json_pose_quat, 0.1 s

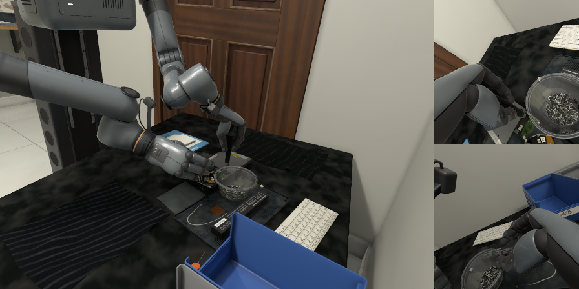R 545 -19 634, 30 81 -50, 94 -35 1, 8, tips 17 29 123, 25 64 125, 6 44 75, -13 40 67. L 525 124 620, -3 2 -100, -44 -90 0, 8, tips 18 -34 123, 25 -58 124, 6 -58 124, -14 -43 56. Base. Camera 883 -468 960, -50 74 -44, 81 59 7
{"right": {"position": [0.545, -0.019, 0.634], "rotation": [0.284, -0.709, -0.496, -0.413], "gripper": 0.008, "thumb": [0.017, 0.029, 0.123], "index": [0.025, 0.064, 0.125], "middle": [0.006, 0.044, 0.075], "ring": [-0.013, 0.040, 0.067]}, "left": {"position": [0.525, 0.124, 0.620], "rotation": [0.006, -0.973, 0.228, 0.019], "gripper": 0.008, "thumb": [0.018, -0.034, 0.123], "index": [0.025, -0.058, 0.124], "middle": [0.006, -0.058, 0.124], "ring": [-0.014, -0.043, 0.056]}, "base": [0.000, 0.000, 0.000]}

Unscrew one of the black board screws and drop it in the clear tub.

{"right": {"middle": [0.006, 0.044, 0.074], "ring": [-0.013, 0.040, 0.066]}, "left": {"position": [0.524, 0.126, 0.629], "rotation": [0.009, -0.955, 0.297, 0.018], "gripper": 0.000, "thumb": [0.022, -0.070, 0.105], "index": [0.023, -0.038, 0.115], "middle": [0.006, -0.040, 0.113], "ring": [-0.013, -0.042, 0.057]}}
